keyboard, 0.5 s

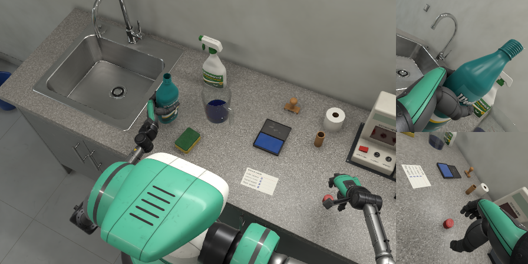R 366 1336 556, -1 100 -1, -11 1 99, 71, tips 15 4 124, 21 90 126, 4 89 125, -12 90 122, -28 91 108. L -206 1315 982, 78 16 61, 58 17 -80, 55, tips 18 -11 124, 20 -81 125, 3 -80 125, -13 -82 121, -28 -90 109. Camera 1464, -6 85 53, 100 8 0

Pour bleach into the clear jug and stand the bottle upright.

R> x1 L> a7 f17 s1 k1 e7 l8 x15
